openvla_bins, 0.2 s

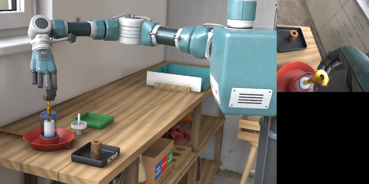R -283 8 1278, -5 97 25, 34 25 -91, 26, tips 15 27 124, 23 68 125, 6 69 125, -10 42 56, -22 42 51. Base. Camera 502, 4 -97 -25

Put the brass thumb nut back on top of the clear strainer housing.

128 135 130 129 110 124 30 128 128 128 128 128 128 128 128 128 128 128 128 128 128 128 128 128 128
